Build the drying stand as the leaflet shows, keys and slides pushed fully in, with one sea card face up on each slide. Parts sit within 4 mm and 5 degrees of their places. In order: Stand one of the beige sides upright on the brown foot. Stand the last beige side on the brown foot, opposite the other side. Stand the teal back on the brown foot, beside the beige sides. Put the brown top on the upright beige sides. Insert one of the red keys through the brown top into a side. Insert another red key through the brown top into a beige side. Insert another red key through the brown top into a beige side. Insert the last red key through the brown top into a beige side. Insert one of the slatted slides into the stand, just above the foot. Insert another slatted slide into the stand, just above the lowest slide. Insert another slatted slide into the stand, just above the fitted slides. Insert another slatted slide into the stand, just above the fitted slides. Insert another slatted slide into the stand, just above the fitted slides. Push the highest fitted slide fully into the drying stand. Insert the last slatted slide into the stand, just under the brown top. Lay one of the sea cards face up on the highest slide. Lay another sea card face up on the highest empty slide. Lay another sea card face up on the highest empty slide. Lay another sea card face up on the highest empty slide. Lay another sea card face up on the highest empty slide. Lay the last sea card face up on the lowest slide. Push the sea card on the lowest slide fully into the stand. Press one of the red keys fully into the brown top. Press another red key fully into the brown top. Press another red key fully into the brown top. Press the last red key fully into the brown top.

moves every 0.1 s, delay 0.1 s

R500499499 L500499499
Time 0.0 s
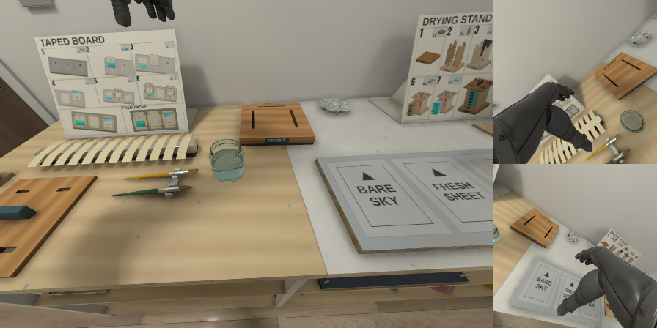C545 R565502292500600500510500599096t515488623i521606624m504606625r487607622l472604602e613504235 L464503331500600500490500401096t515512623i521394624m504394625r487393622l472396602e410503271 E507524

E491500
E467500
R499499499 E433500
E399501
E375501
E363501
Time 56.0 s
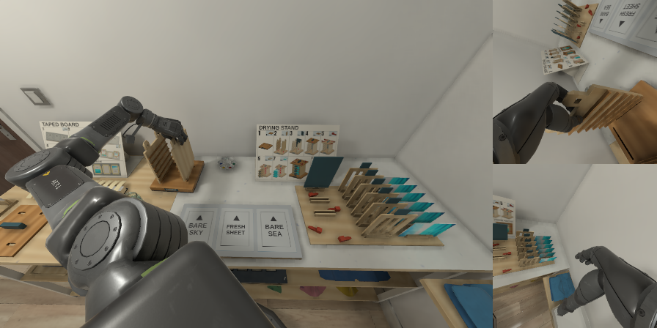C542 R625513271500600500571500571096t515488623i521606624m504606625r487607622l472604602e616517196 L424608406503588548400498509004t514464625i524445626m506445626r490457556l479461553e395567312 E546542

L502500499
L501502499
L501502498
L500501495
L500500494
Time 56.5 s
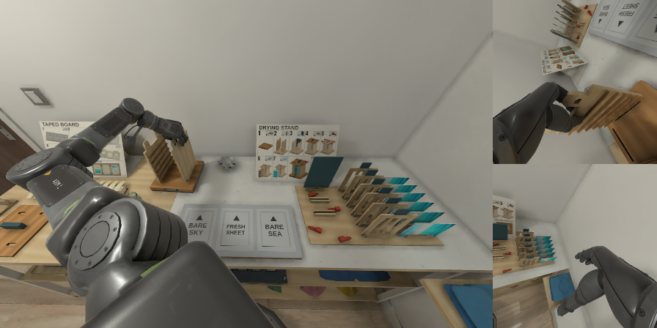C542 R625513271500600500571500571096t515488623i521606624m504606625r487607622l472604602e616517196 L425610406503588548400498509004t514464625i524445626m506446626r490457556l479461553e395568312 E546542

L500500494
L501501496
L500502498e500504498
L500503499
L501498499500500500500
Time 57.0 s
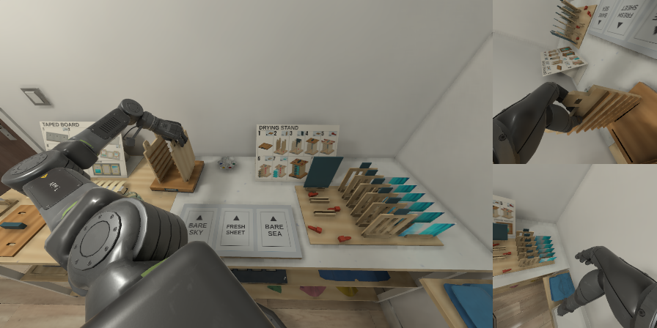C542 R625513271500600500571500571096t515488623i521606624m504606625r487607622l472604602e616517197 L424610405503587548400498509004t514464625i524445625m506446626r490457556l479461553e395569311 E546542

hold
hold
hold
L501498499
hold
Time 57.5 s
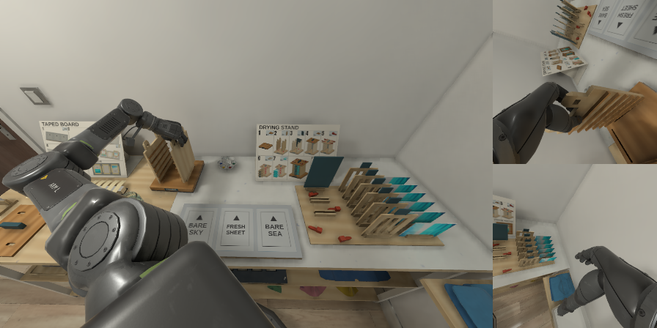C543 R625512271500600500571500571096t515488623i521606624m504606625r487607622l472604602e616517196 L425610404503588548400499509004t513464625i524445625m506445626r490457556l479461553e395569310 E546542

hold
L500496499
L500494501499499500500
L500494503
L501496505499499500500
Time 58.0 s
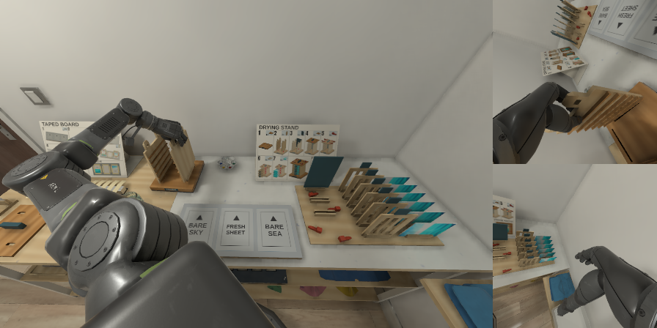C542 R625512271500600500571500571096t515488623i521606624m504606625r487607622l472604602e616517196 L424609404503588548400499509004t513464625i524445625m506445626r490457556l479461553e395569311 E546542

L501497504
hold
hold
hold
hold
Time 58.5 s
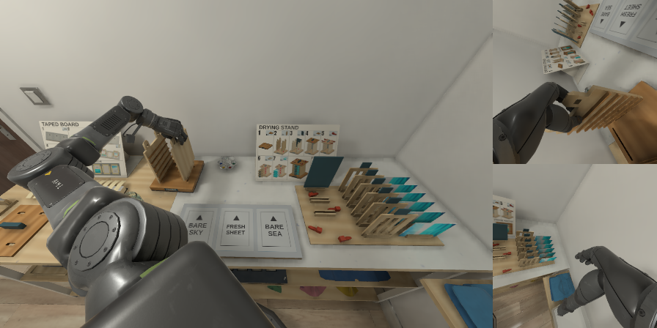C543 R625512271500600500571500571096t515488623i521606624m504606625r487607622l472604602e616517196 L424608406503588547400499508004t513464625i524445625m506445626r490457556l479461553e396568312 E546542

hold
hold
hold
hold
L501498499500499501500
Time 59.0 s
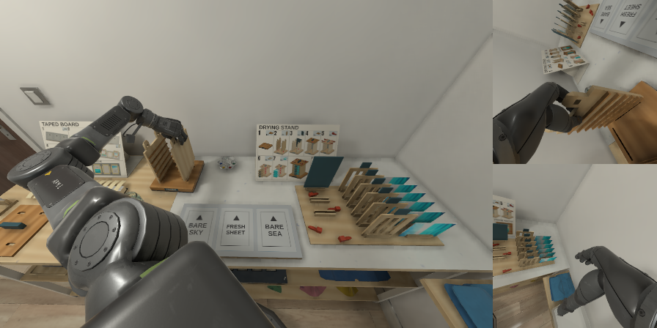C543 R625512271500600500571500571096t515488623i521606624m504606625r487607622l472604602e616517196 L424608406503588547400499508004t513464625i524445625m506445626r490457556l479461553e396568312 E546542

L501499500
L501500500500499500500
L501500500
L501500499
L501501499
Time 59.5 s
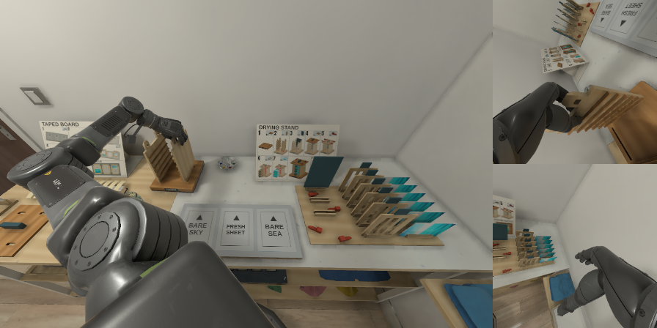C543 R625512271500600500571500571096t515488623i521606624m504606625r487607622l472604602e616517196 L424609406502588547400499506004t513464625i524445625m506445626r490457556l479461553e396568313 E546542

L501502498
L501500496
L501500494
L500500494
hold
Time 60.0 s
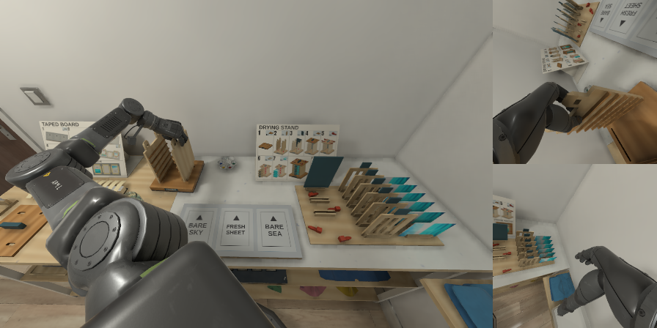C542 R625512271500600500571500571096t515488623i521606624m504606625r487607622l472604602e616517196 L424610405502588547400499506004t513464625i524445625m506445626r490457556l479461553e395568311 E546542

L500501498
L500503499
L501498499500500500500
L500498498
hold
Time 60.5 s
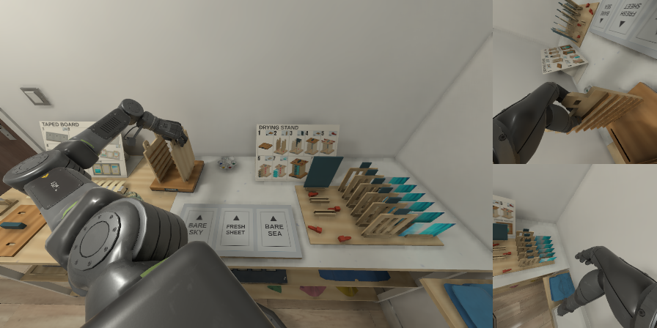C542 R625512271500600500571500571096t515488623i521606624m504606625r487607622l472604602e616517197 L424610405502588547400499506004t513464625i524445625m506445626r490457556l479461553e395568311 E546542

hold
hold
hold
L501495499
L501493500
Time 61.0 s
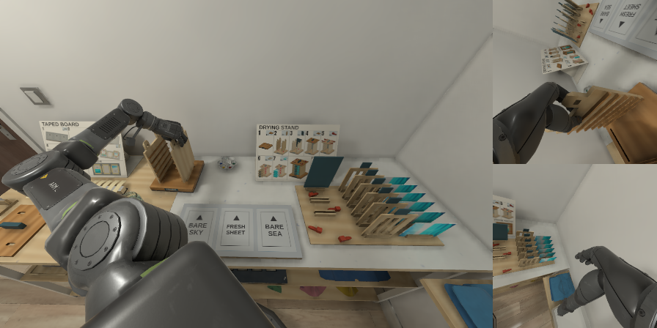C542 R625512271500600500571500571096t515488623i521606624m504606625r487607622l472604602e616517196 L424610404502588547400499506004t513464625i524445625m506445626r490457556l479461553e395568310 E546542

L501494503499500501500
L502496505
L502497504
L502498501500499500500
L501498499
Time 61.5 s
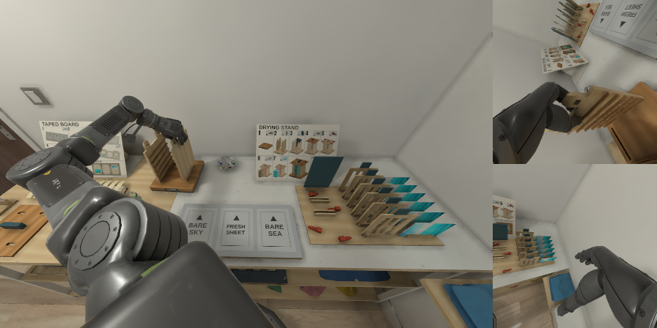C543 R625512271500600500571500571096t515488623i521606624m504606625r487607622l472604602e616517196 L424609406501589546400498506004t513464625i524445625m506445626r490457556l479461553e396567313 E546542

hold
hold
hold
hold
hold
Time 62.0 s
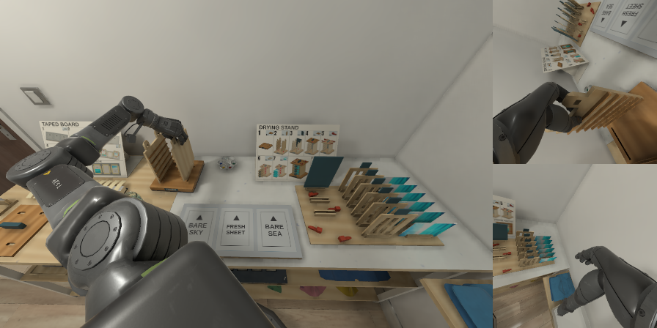C542 R625512271500600500571500571096t515488623i521606624m504606625r487607622l472604602e616517196 L424609406501589546400498506004t513464625i524445625m506445626r490457556l479461553e396567312 E546542

hold
L502499500
L503500501
L504500501
L503500500
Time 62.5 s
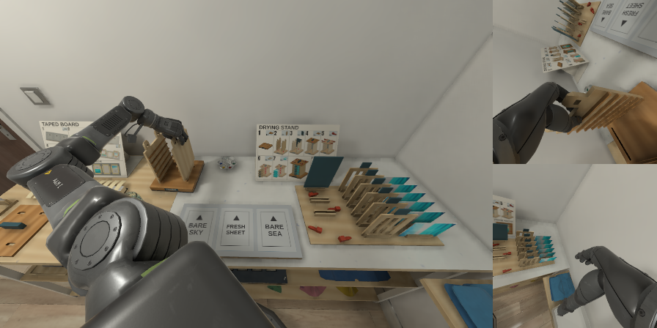C542 R625512271500600500571500571096t515488623i521606624m504606625r487607622l472604602e616517196 L425609407501589546400498506004t513464625i524445625m506445626r490457556l479461553e396567313 E546542

L501500499
L501501499
L501501498
L501500496
L500499494
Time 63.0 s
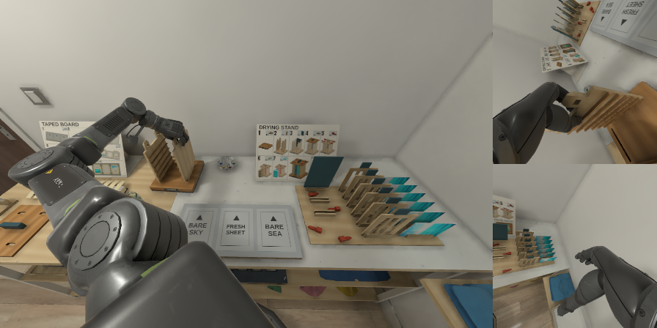C543 R625512271500600500571500571096t515488623i521606624m504606625r487607622l472604602e616517196 L425610407501589546400498506004t513464625i524445625m506445626r490457556l479461553e396567313 E546542

L500499495
hold
L501499498
hold
L501501499
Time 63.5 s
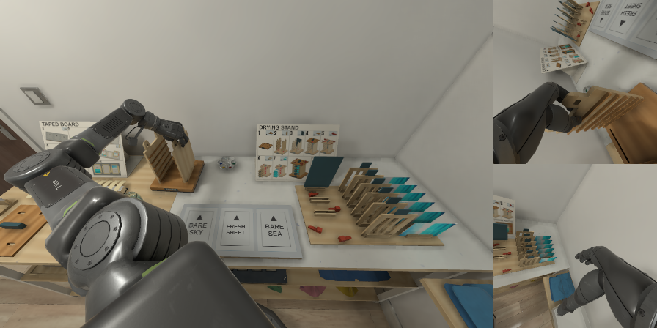C543 R625512271500600500571500571096t515488623i521606624m504606625r487607622l472604602e616517196 L425611405501589546400498506004t513464625i524445625m506445626r490457556l479461553e395568311 E546542

L501502501
L500502503499500500500
L500501504498501500500
L500501504498501500500
L501502503499500500500
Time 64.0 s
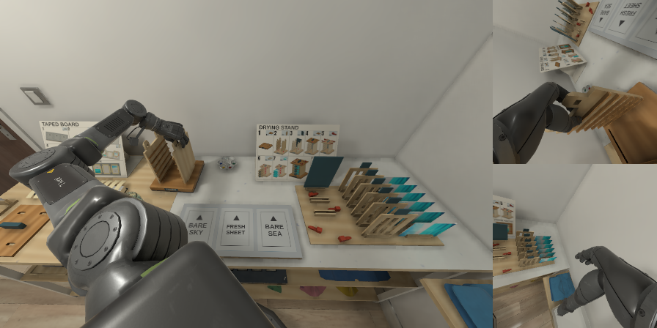C543 R625512271500600500571500571096t515488623i521606624m504606625r487607622l472604602e616517196 L425613407502590544400499507004t513464625i524445625m506445626r490457556l479461553e397567314 E546542

L500503502499499500500
L500503502499500500500
L501503501
L501504500
L501503499
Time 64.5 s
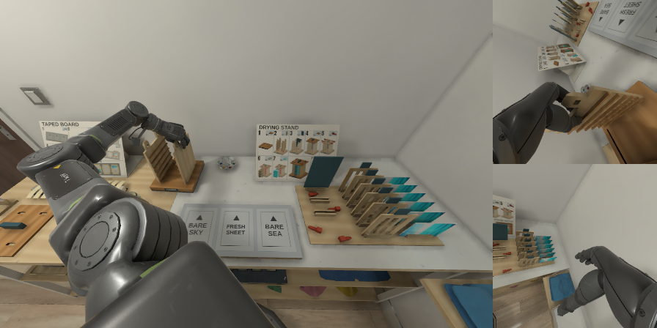C543 R625512271500600500571500571096t515488623i521606624m504606625r487607622l472604602e616517196 L424616408502590543400499506004t513464625i524445625m506445626r490457556l479461553e398567316 E546542

hold
L500499499
hold
hold
hold
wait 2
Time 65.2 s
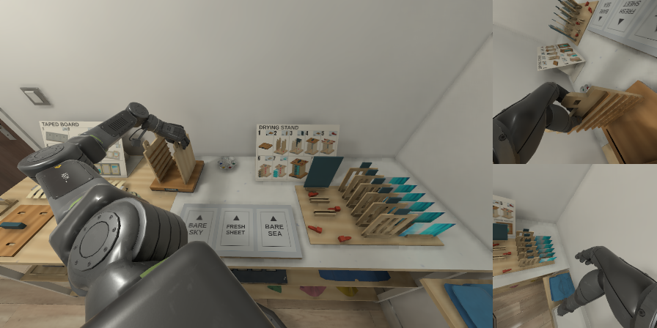C542 R625512271500600500571500571096t515488623i521606624m504606625r487607622l472604602e616517196 L424616408502590543400499506004t513464625i524445625m506445626r490457556l479461553e398567316 E546542

L501500500t500492498i499503499m500505498l500501501
L500501500t500499500i500501500m500501500l500500501
Lt500501500i500499500m500499500l500499500
L500501499499500501500t500501500i500498500m500498500l500499500
Lt500502500i500497500m500497500
L501499500500500500500i500497500m500497500
Lt501506499i500493500m500492499r500501502l501500502
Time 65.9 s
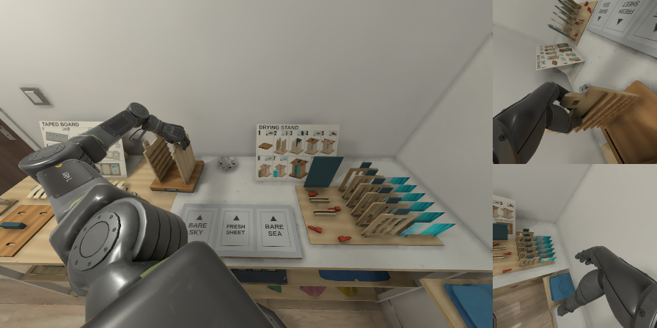C542 R625512271500600500571500571096t515488623i521606624m504606625r487607622l472604602e616517196 L424617408501591542400498506010t512467625i524442626m506442626r490457556l478460554e398566316 E546542

Lt502508499i500490500m500490499r500501504l500500503
Ll500500503
Lt502504500r500502506l500500503
L501499499t501501500r500501505
L501498499i500499500m500499500r500501505
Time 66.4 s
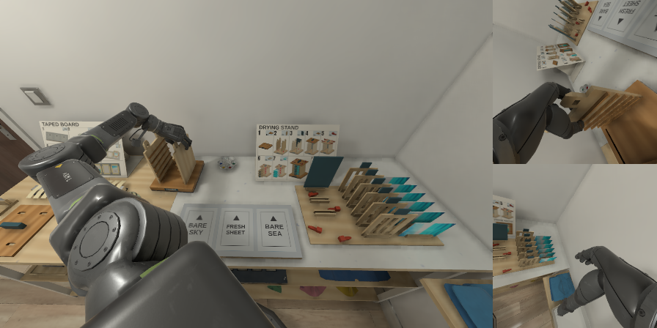C542 R625512271500600500571500571096t515488623i521606624m504606625r487607622l472604602e616517196 L424617408501591542400499506028t514475625i524432626m506432626r490459562l478460557e398567317 E546542

L501490499t500506500i500494500m500494500r500500502l501500501
L502480499m500494500r500500502
L506469498501499500500l500500501
L511463497501498500500
L521462495503496500500
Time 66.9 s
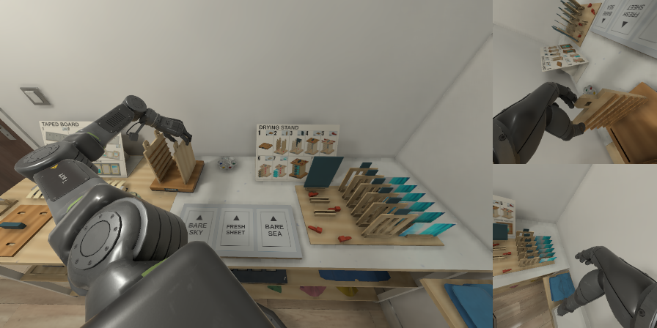C542 R625512271500600500571500571096t515488623i521606624m504606625r487607622l472604602e616517196 L426606408501590543400499505039t515481625i524426626m506426626r490460566l478461559e397566315 E546542

L530463493504493500500
L538462492505492500500
L542462492504491500500e499500498
L545463493504490500500
L547465493503490499500
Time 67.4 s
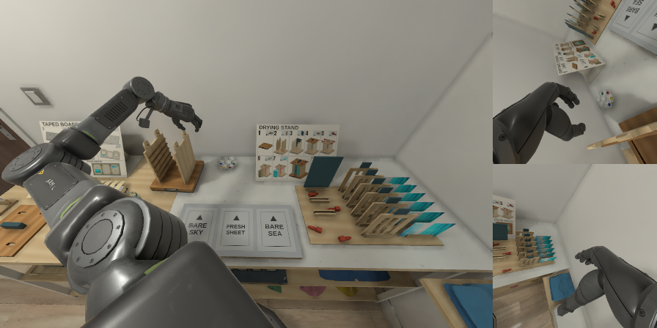C542 R625512271500600500571500571096t515488623i521606624m504606625r487607622l472604602e616517197 L442589405495587549400498492040t515481625i524426626m506426626r490460566l478461559e395565313 E546542

L549467493502489499500
L550469494501489499500
L552472495500488499500
L553475495499488498500
L555477496498487497500
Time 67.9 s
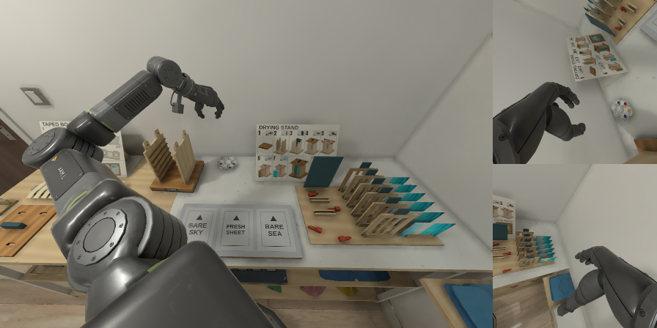C542 R625512271500600500571500571096t515488623i521606624m504606625r487607622l472604602e616517197 L469572402485586548405500470040t515481625i524426626m506426626r490460566l478461559e403559324 E546542

L555480497497487497500
L557483497496486497500
L558486497495486497500
L557490498495485496500e544482529
L557494498494485495500
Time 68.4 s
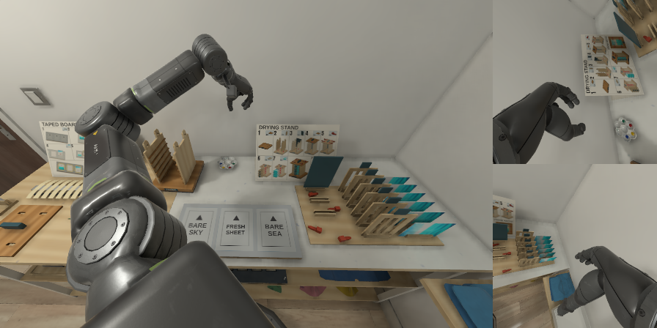C543 R624513271500600500571500571096t515488623i521606624m504606625r487607622l472604602e615517196 L498565401479591537415502447040t515481625i524426626m506426626r490460566l478461559e422551341 E546542

L556497498493485495500
L557501498492485495500
L556504499493484494500
L556507498492484494500
L555511497492484494500e551492508
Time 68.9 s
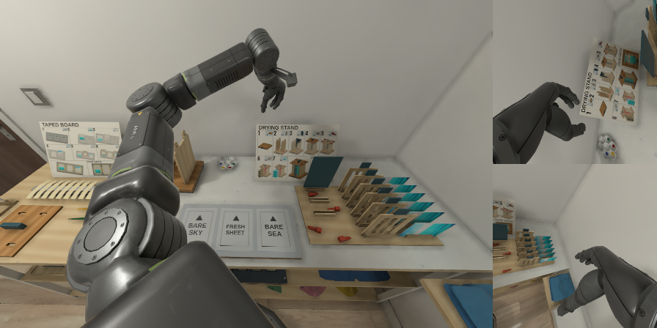C543 R624513271500600500571500571096t515488623i521606624m504606625r487607622l472604602e615517196 L524566401480596520431501428040t515481625i524426626m506426626r490460566l478461559e443546350 E546542

L553514497492484493500
L551517496493483492500
L549520494493483492500
L547522493494484492500
L546525491494484491500
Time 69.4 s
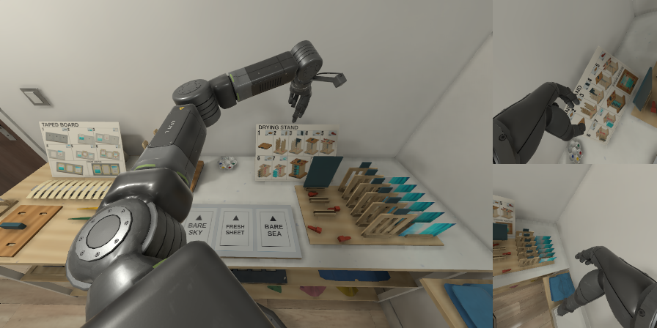C543 R624513271500600500571500571096t515488623i521606624m504606625r487607622l472604602e615517196 L551575399489599501455496411040t515481625i524426626m506426626r490460566l478461559e469544352 E546542

L544529488496483490500
L541532485497483489500e531513495
L539534482499484488500
L536535481500485488500
L532535480501486488500
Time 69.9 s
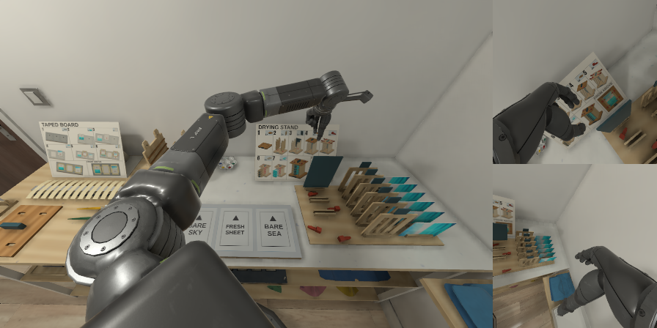C543 R624513271500600500571500571096t515488623i521606624m504606625r487607622l472604602e615517196 L574592392509599495482496402040t515481625i524426626m506426626r490460566l478461559e487550350 E546542

L528533482501487488500
L521526486501490490500
L514518490501494492500
L507508494
L501502498500499498500
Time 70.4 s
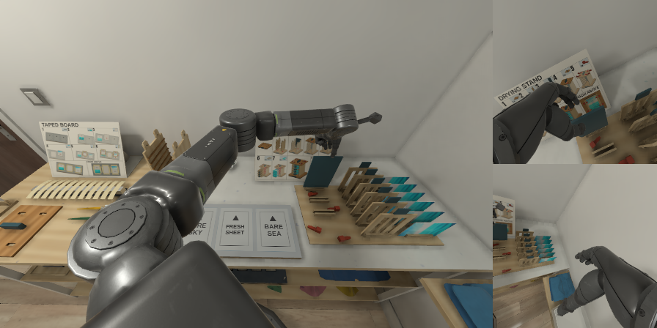C543 R624513271500600500571500571096t515488623i521606624m504606625r487607622l472604602e614517196 L587606385526597499499500400040t515481625i524426626m506426626r490460566l478461559e494560348 E546542

hold
hold
L499499499
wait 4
L497499499
hold
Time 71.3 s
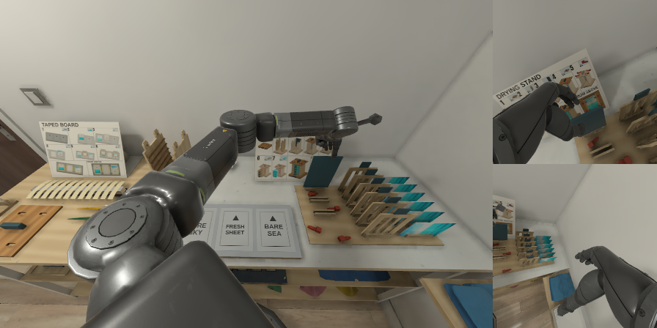C542 R624513271500600500571500571096t515488623i521606624m504606625r487607622l472604602e615517196 L587606385527596499499499400040t515481625i524426626m506426626r490460566l478461559e494561348 E546542

L497499500
hold
hold
L500504500500499501500t500496500i500503500m500502500
L500509500501499501500t500493500i500506500m500506500
